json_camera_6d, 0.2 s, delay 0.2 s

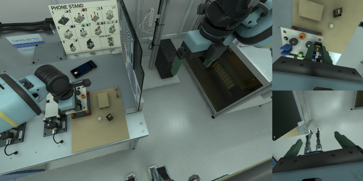R 176 -76 405, -4 50 87, 95 -24 18, 110. L -265 69 568, -4 50 87, 25 84 -48, 25. Base. Camera 655, 4 -50 -87
{"right": {"position": [0.176, -0.076, 0.405], "rotation": [-0.298, -0.835, 0.463, 0.954, -0.241, 0.180], "gripper": 0.110}, "left": {"position": [-0.265, 0.069, 0.568], "rotation": [0.967, -0.198, 0.159, 0.251, 0.843, -0.476], "gripper": 0.025}, "base": [0.000, 0.000, 0.000]}

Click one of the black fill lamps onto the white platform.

{"right": {"position": [0.176, -0.076, 0.405], "rotation": [-0.298, -0.835, 0.463, 0.954, -0.241, 0.180], "gripper": 0.110}, "left": {"position": [-0.265, 0.069, 0.568], "rotation": [0.967, -0.198, 0.159, 0.251, 0.843, -0.475], "gripper": 0.040}, "base": [0.000, 0.000, 0.000]}
